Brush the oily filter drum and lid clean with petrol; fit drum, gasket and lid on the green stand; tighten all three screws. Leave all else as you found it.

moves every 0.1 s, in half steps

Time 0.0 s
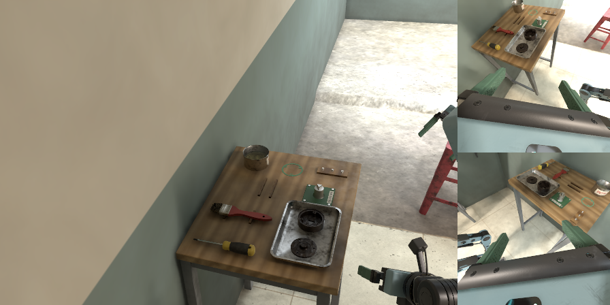C535 R647713549427559467445477581110e749726563 L575709423481561577595530500110e591722321

hold
R500496500 L500496500
R500486500e491500505 L500486500e500488500
R502474500e487494506 L500474500e502474498
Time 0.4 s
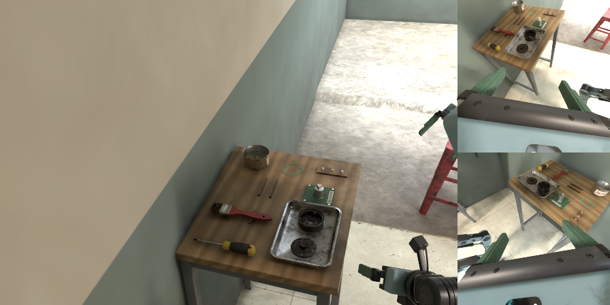C535 R647712549427559467445477581110e748726564 L575707423481561577595530500110e591721321

R502464500e487482506 L500462500e502464498
R500454500e487474506 L502454500500500502500e499460504
R500444500502500502500e485464508 L502444500e495458507
R500446500e489462507 L500446500e497456506
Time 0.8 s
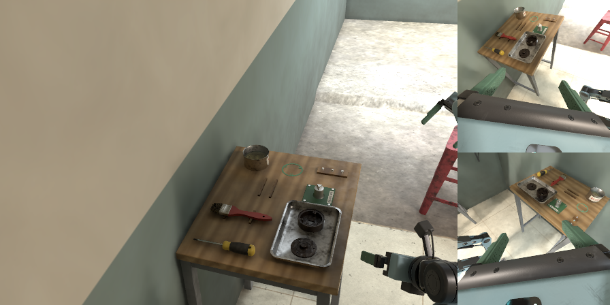C535 R647700549426559467445476580110e745721565 L575695423480561577595531500110e591712322

R502450500e493460505 L500450500e500456502
R500454500e493460503 L500454500502500500500e502460502
R500456500e496460501 L502454498e504460501
R500456500e498460502 L500456498e504458501
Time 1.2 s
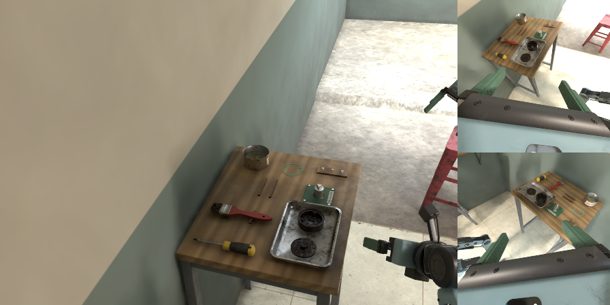C535 R647690549426559467445476580110e743712566 L575685423480560577595531500110e591703322

R502462498e500466500 L500464500e504460499
R502466498e498470500 L500466500e504466501
R502464500e500468498 L502464500e506464501
R500458500e500462498 L502458500e506458501
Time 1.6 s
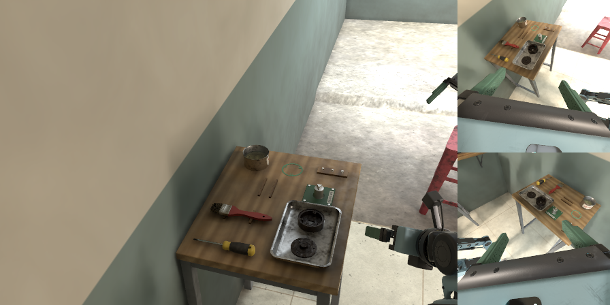C535 R648682549426559467445476580110e743704566 L575677423480560577595531500110e592695322

R500456500e502456498 L500456500500500502500e508454499
R500458500e505458497 L500458500e510456499
R500460500e505458497 L500460500e512458500
R500460502e505456495 L498462500e514456498
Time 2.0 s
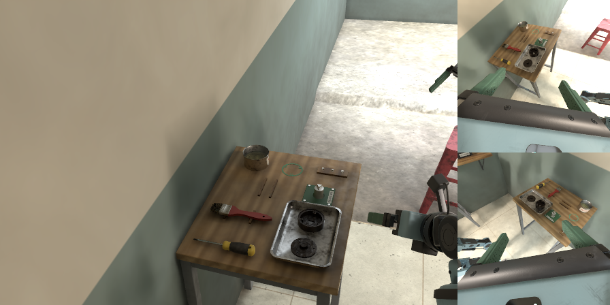C535 R648672549426559467445476580110e743695566 L575668423480560577595532500110e594686322

R498470502e507460493 L498472500498500498500e519460497
R498484502e507472493 L496486501e516472498
R498498502500500498500e503490496 L496498501498500498500
R498506502e496502501 L496508501
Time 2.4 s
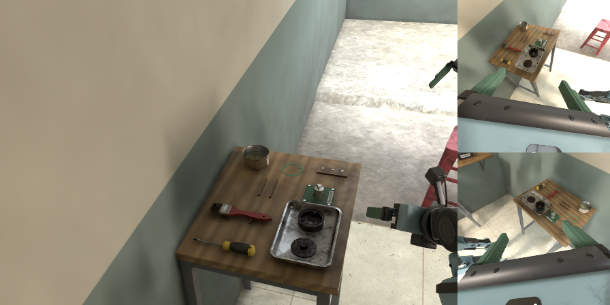C535 R647670549427559467445477580110e745689565 L575665423481561577595530499110e597680322

R498500502e495502503
R500494500500502500500e498500502
hold
hold
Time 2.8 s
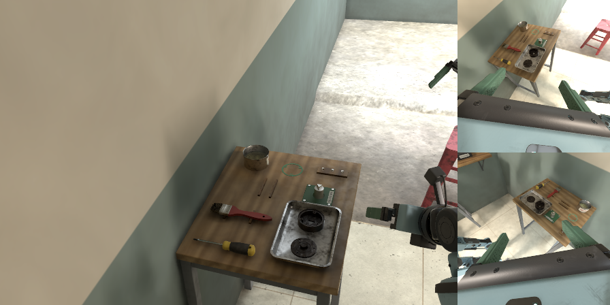C535 R647670549427560467446477581110e744689565 L575665423481561577595530499110e597680322

B503498501
B510494502
B518488504
L497500508500500498500 B527482507
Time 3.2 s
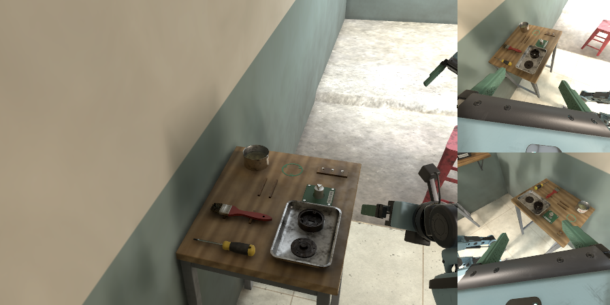C535 R643670554427560467445477580110e741689569 L572665427480561577595530500110e595680325

L497500508 B535477509
B542473510
B547469511
B551467513
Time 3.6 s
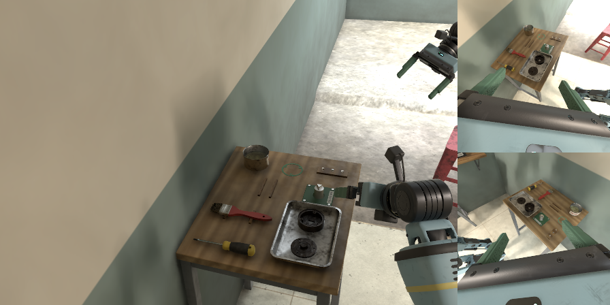C535 R627670571428560464442477578110e726689588 L560665443478561576595530504110e587680340

B554466514
B555465514
B554465513
B552466513
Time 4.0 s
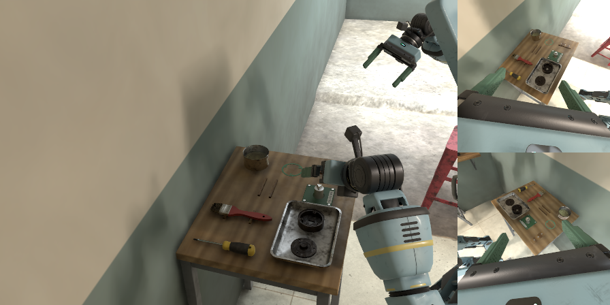C535 R609670591430560462439477576110e705689614 L546666459476561575595529507110e576680360

B549468512
B545471511
B539475510
B532479508
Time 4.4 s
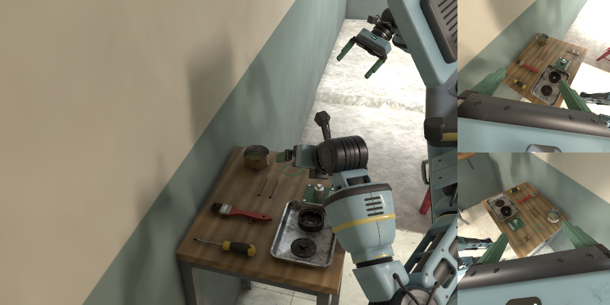C535 R589670610431560459437478574110e686689634 L532666476473561574595529510110e567680376

B523484506
B514490503
B506496501
hold
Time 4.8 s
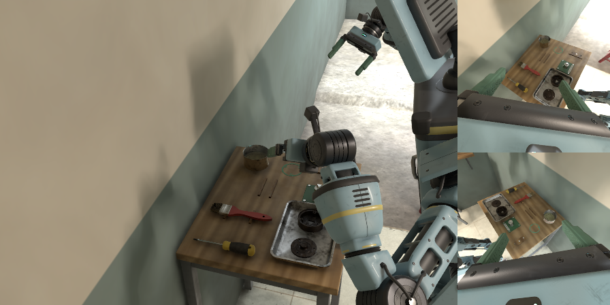C535 R585670614431560458436477573110e679689642 L528665481472561574595529511110e563680382

hold
hold
hold
hold
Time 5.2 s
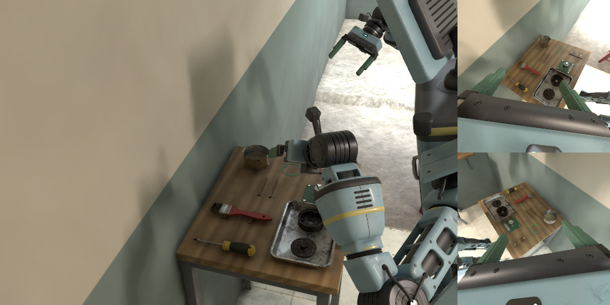C535 R585670614431560459436477573110e679689641 L529665480472561574595530511110e563680382

hold
hold
hold
hold
R498504502498502500500
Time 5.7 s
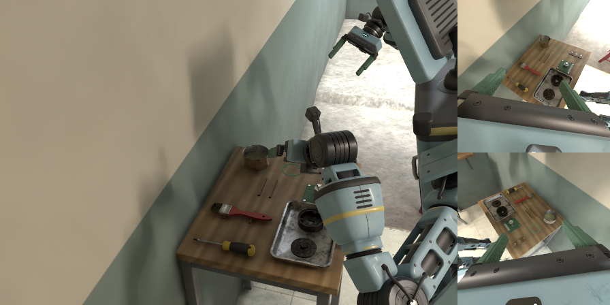C535 R585670614431560459436477573110e679689641 L529665480472561574595530511110e563680382

R495506505494504497500
R491508507492506497500e492512499
R487512508490508497500e488518498
R484516510486508496500e488520496
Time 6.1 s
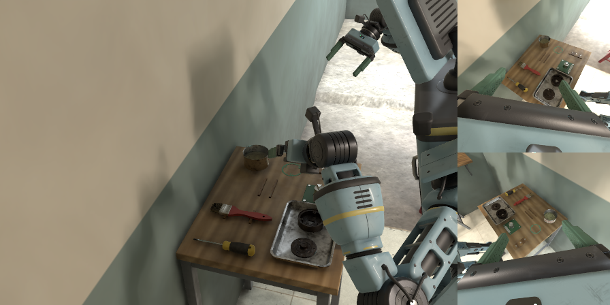C535 R583672615431559458439484578110e678691641 L529666480472561574595529511110e563680382

R482520510483510494500e486522496
R479522509481512493500e483528494
R473528508481514491500e478528495
R469530508479514489500e475528494
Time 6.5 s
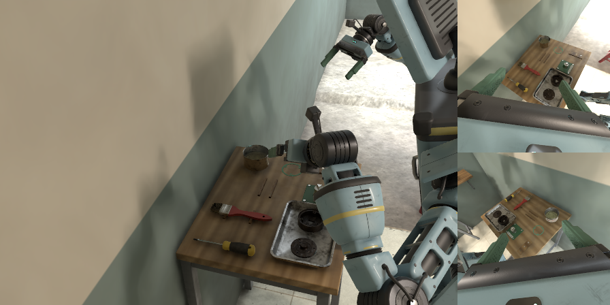C535 R578678617430557456446499584110e674696640 L529665480472561574595530511110e563680382

R465536505475514488500e469532492
R460536500475514488500e465534491
R454542496474514486500e459534490
R449544489474514484500e453534489
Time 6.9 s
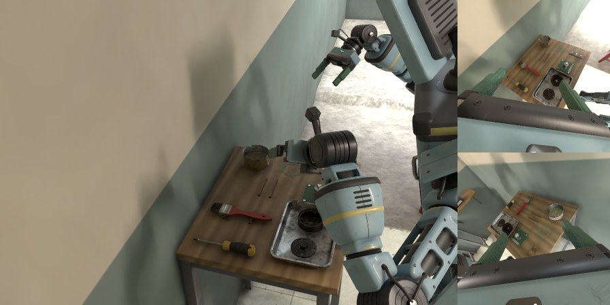C535 R570685617431555453455518587110e667704638 L529666480472561574595529511110e563680382

R444546480474512482500e447532486
R440546469475512480500e444530484
R435546460475512478500e438526483
R432546452477510479500e434524483
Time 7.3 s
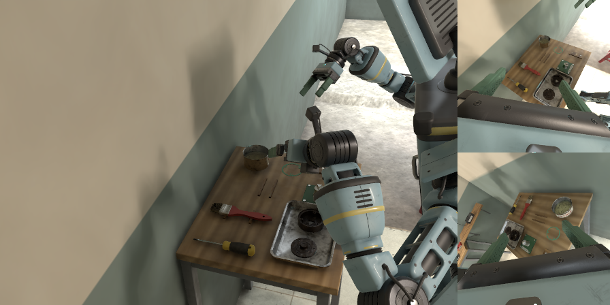C535 R557695611435556448467541585110e654710635 L529665480472561574595530511110e563680382

R431546442479508477500e428522480
R431540434481508475500
R430538423485506476500
R431536416489506476500
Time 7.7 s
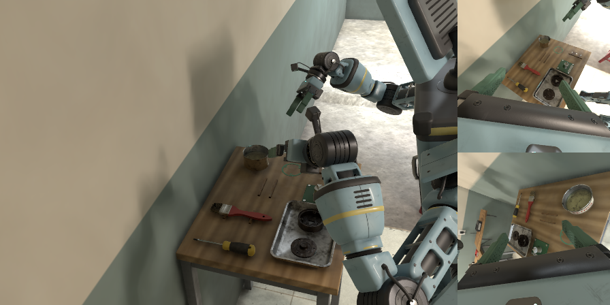C535 R542705596443559443480557580110e638714630 L529665480472561574595530511110e563680382

R434534408493506475500e419494472
R437530402497506475500e417484474
R443528401503506478500e417480470
R447528402507506479500e418476466
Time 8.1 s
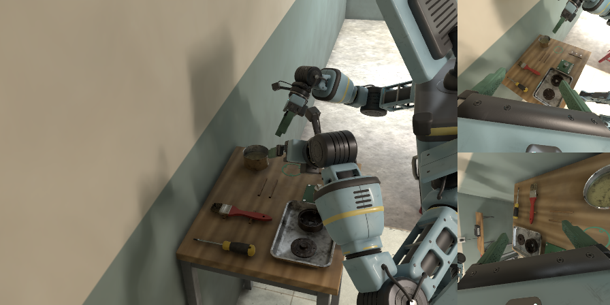C535 R527712572453569445496560580110e620711623 L529665480472561574595530511110e563680382

R453522402511506481500e420468464
R459522407514508484500e424464463
R462520414518508488500e429462462
R465518420521510491500e433456460
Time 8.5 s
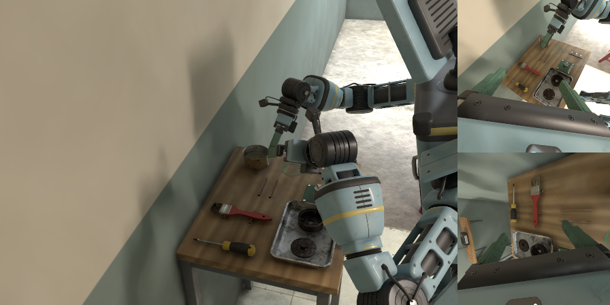C535 R518717553459580457507550586110e603704615 L529665480472561574595530511110e563680382

R470516429523512493500e439452459
R472514438525512497500e443450460
R473514446524512501500e449450460
R474510456525512506500e455450461
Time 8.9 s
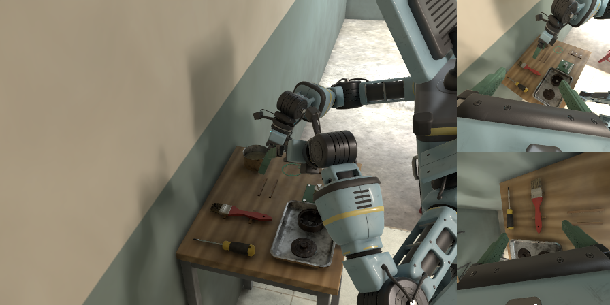C535 R512720540457587476516534593110e590693606 L529665480472561574595529511110e563680382

R475504464525512508500e459448460
R476504472525512510500e465450461
R475500480525512512500e469452463
R476496486524512514500e475454466
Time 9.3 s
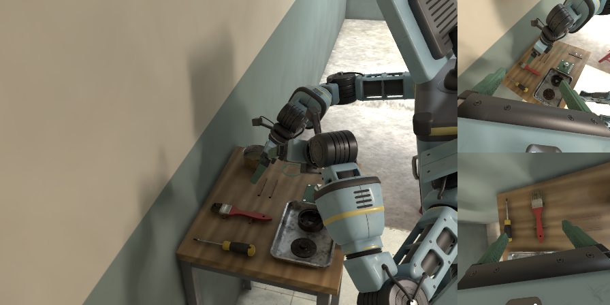C535 R506721534449586497522517596110e583682598 L529665480472561574595530511110e563680382

R477494491522510513500e478458467
R477488495520510515500e482460469
R478490499516508514500e486464474
R480490499514508514500e489470478
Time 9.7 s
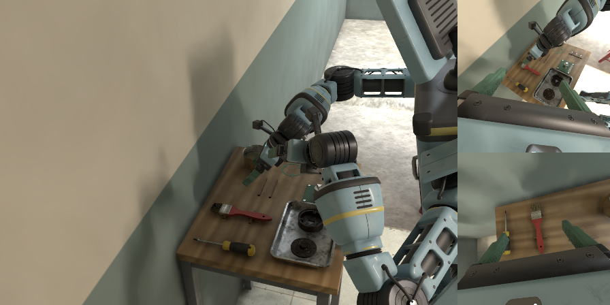C535 R501719533440579512528506596110e578674591 L529665480472561574595530511110e563680382

R482486501514506514500e491472479
R486490502512504512500e495476481
R488488502509504509500e496480485 L500500500
R492492501507504507500e495486489
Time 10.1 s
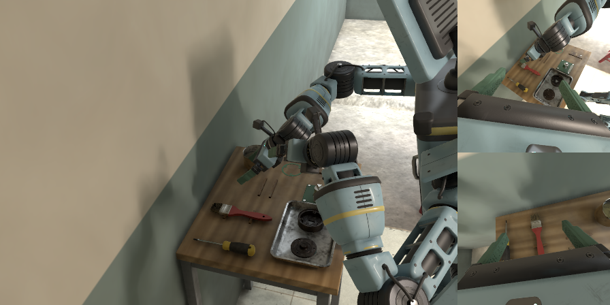C535 R498716534434572521531501595110e577668587 L529665480472561574595530511110e563680382

R494498501505502505500e497492493
hold
R498496500
hold
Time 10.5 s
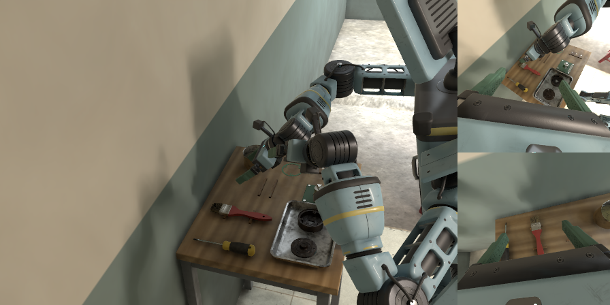C535 R498716534433571522531500595110e576667586 L529665480472561574595530511110e563680382

hold
R500506500500500500494 L492522489501492496491
R500514500500500500482 L481548477501482492476
R502524500 L471572464502474488500e570470445
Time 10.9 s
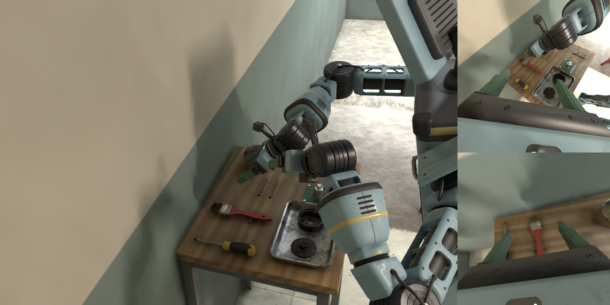C535 R498718534433571522531500595092e576668586 L526672477468562572595526520087e567680379

R500528500500500502486 L464588456502466486477e586436437
R500530500 L462596452502464484500
R500532500500500500488 L462596452502464484482
R500534502 L460598452502464484500
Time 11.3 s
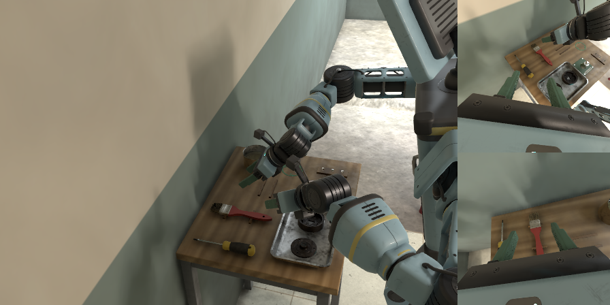C535 R498725534433570522531500595069e577672585 L518693467458565563589514544054e583662368

R500532500500500500489 L461598450504464484483
R500532500 L461598448504464484500
R500530500500500500493 L465594451502464484490
R500526500 L471580460500470486500
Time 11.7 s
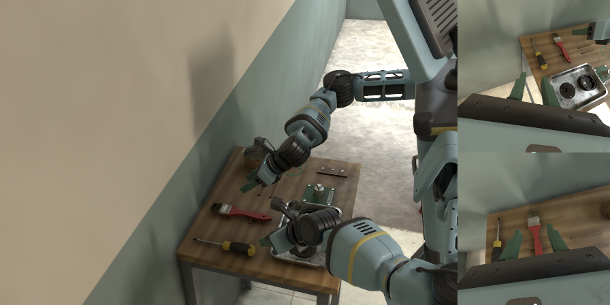C535 R498731534433571522531500595051e577676585 L510714456451569553575503566030e585659368

R500518500 L478560471501478490500
R500508500 L486532484501488496500
R500504500 L497512493500494498500
hold
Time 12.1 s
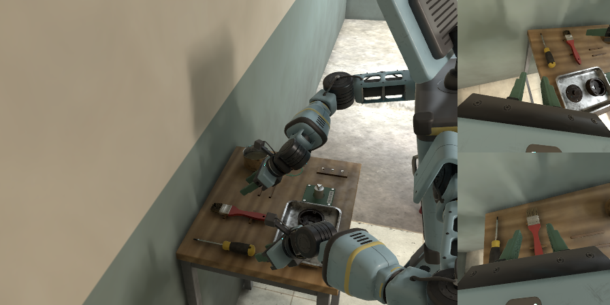C535 R498733534433571522531500595051e577677584 L508720453449570549569500572030e584663368

L500500500
hold
hold
hold
R498516500
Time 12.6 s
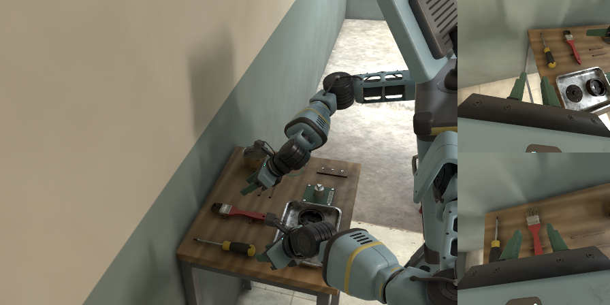C535 R498733534433571522531500595051e577677584 L508720453449570549569500572030e584663368

R496536497500500500497
R494556497
R492564497500500500497
R492570497
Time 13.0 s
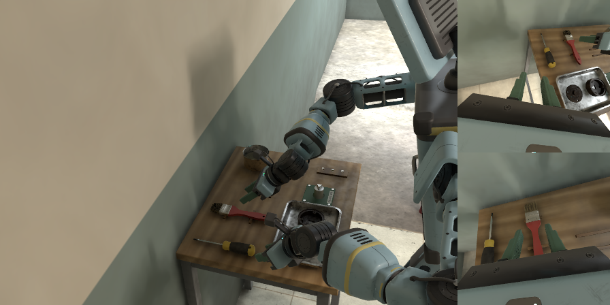C535 R497744533433571522531500595046e577683581 L508720453449570549569500572030e584663368

R492570497
R492562499
R490550503
R490536503
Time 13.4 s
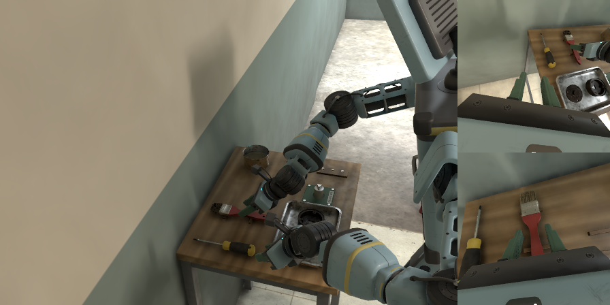C535 R495757533433571522531500595046e579691576 L508720453449570549569500572030e584663368

R492524503
R496510501
R500504498498500500500
hold
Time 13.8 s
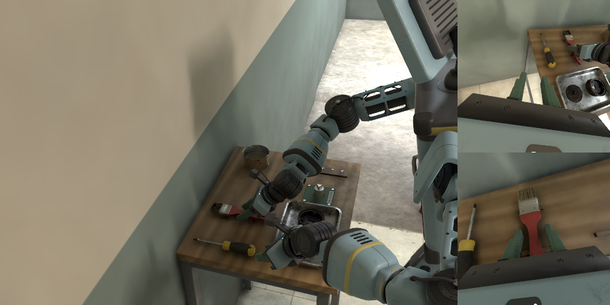C535 R494760533433571522531500595046e579693575 L508720453449570549569500572030e584663368

R500500500500500500460
R500500500500500500460
R500500500500500500463
hold
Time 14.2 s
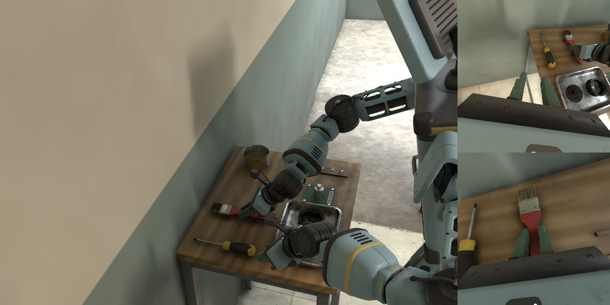C535 R494760533433571522531501595020e579693575 L508720453449570549569500572030e584663368

hold
hold
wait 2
R500482500e493484505
R500462502
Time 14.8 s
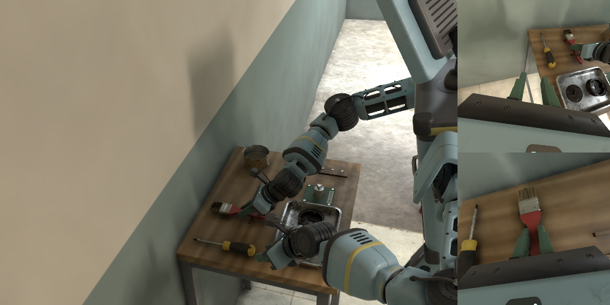C535 R494758533433571522531500595019e579692575 L508720453449571549569500572030e584663368

R503440508506494499500
R508430517517484494500
R511432536534466489500
R515444553547450484500
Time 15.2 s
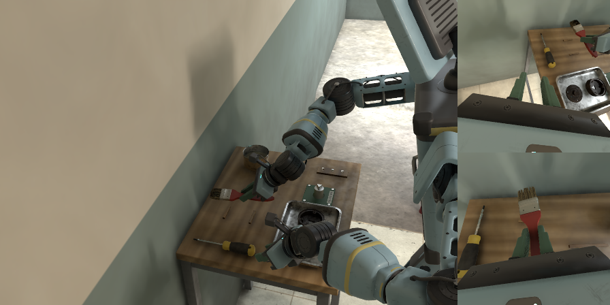C535 R495744539433571522513482597019e577682583 L508720453449570549569500572030e584663368

R518452561553442481500
R520456561555442482500e511422552
R520458561557442482500e514420546
R520460561555442482500e518426543
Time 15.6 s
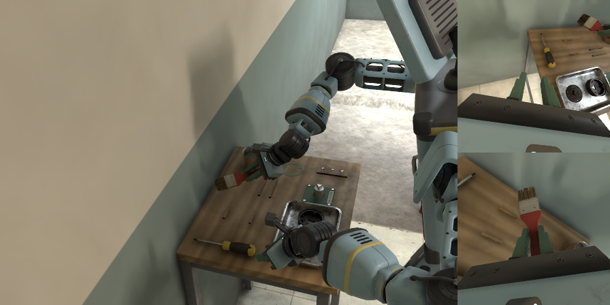C535 R499735552432570522468446578019e580665595 L508720453449570549569500572030e584663368

R519462563555442480500e521430539
R517460565557442480500e524428534
R515468563557442480500e524434528
R513468564555442480500e528442528
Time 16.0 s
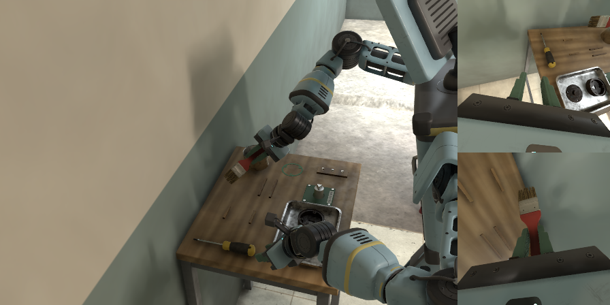C535 R503727566433571522435430528019e585650603 L508720453449570549569500572030e584663368

R513470564555444480500e531462537
R513474566555444480500e534484545
R511480568558442478500e534496547
R506478570557442480500e533490539
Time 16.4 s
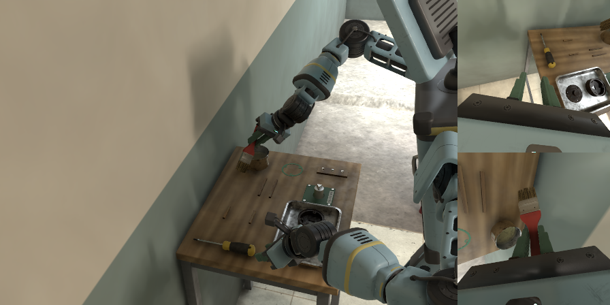C535 R505721581435572524425441470019e592645612 L508720453449570549569500572030e584663368

R509486568558444478500e531494537
R507482568558444478500e533500539
R506484570558444478500e535506541
R506484570555446480500e535506539
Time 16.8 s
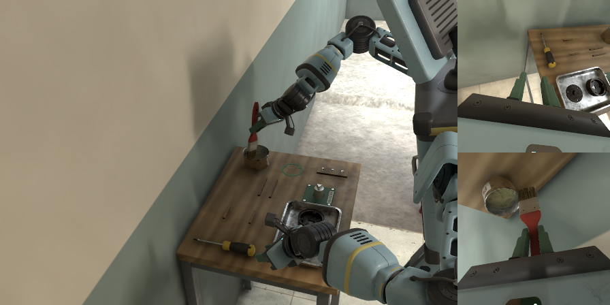C535 R507719594436572527438471427019e599645620 L508720453449570549569500572030e584663368

R506486557547454482500e528506530
R504488541536466487500
R501492522521480493500
R501498508508492497500
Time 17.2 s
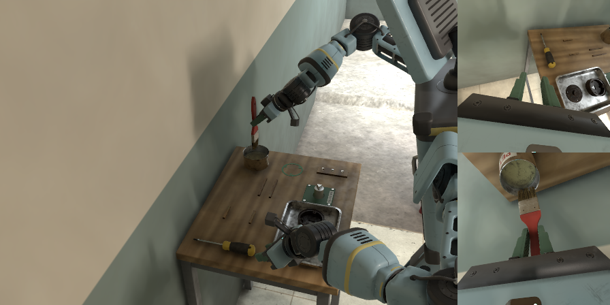C535 R508716603435571529458498409019e603644624 L508720453449570549569500572030e584663368

R500500502502498498500
hold
R500500500
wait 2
R503508507
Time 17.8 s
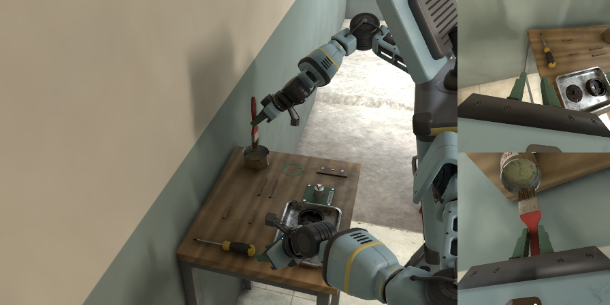C535 R508716604435571529459500409019e603644624 L508720453449570549569500572030e584663368

R507518511e508524515
R507536511502498500500e506540517
R503548507e499542510
R498552502e492534501
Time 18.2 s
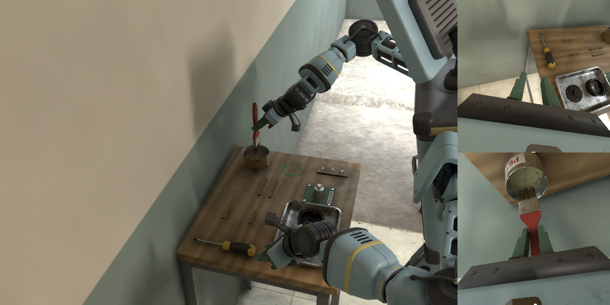C535 R509724606435571529460500408019e604651627 L508720453449570549569500572030e584663368

R498554498
R500544498
R500530500
R500516500
